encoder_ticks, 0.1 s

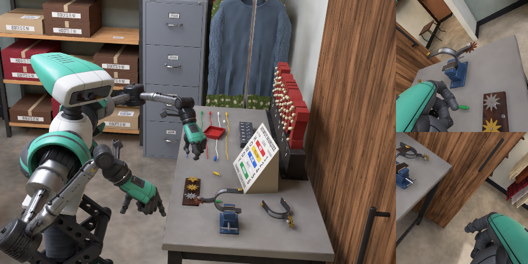R joints -24 67 75 130 90 -98 24, 337 -402 249, -1 11 -99, 100 -5 -2, 72, tips 15 -12 123, 15 105 124, 6 44 74, -10 40 66, -21 39 60. L joints 91 60 -74 111 100 -63 -14, 481 124 150, 1 -3 -100, -45 89 -3, 30, tips 16 -16 107, 16 -78 107, 6 -44 75, -10 -40 66, -22 -39 60. Torso joints 235. Base. Camera 438 -1522 1033, 4 91 -42, 100 -2 5
1777,2807,2900,3522,3072,928,2316,72,15,-12,123,15,105,124,6,44,74,-10,40,66,-21,39,60,3083,2732,1206,3313,3182,1332,1887,30,16,-16,107,16,-78,107,6,-44,75,-10,-40,66,-22,-39,60,235,0,0,2048

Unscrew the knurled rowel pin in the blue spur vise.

1846,2794,2817,3517,3062,932,2350,71,15,-12,123,16,106,124,6,44,74,-10,40,66,-21,39,60,3083,2732,1206,3313,3182,1332,1887,30,16,-15,107,15,-78,108,6,-43,74,-10,-40,66,-21,-39,60,235,0,0,2048
